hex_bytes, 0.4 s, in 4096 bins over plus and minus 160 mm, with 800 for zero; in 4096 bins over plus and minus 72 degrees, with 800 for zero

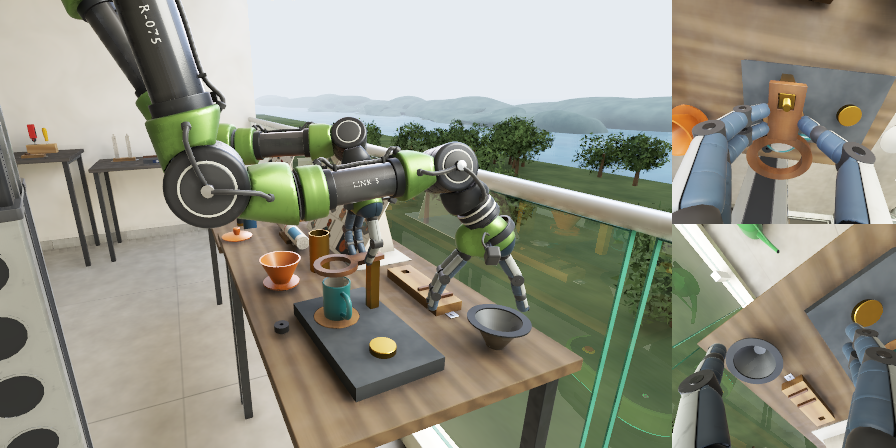R 234 332 586, -1 100 1, -99 -1 11, 126, tips 0 -75 146, 12 74 146, -12 74 146. L 52 313 754, -2 100 2, 43 2 -90, 30, tips 0 24 145, 12 -23 146, -12 -24 146. Base. Camera 471, 0 31 95, 100 1 0

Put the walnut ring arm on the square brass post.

8008008008008008000008008008008008008008008008008017FE80F800800800C5D8008F984F80071185080071784D800800800
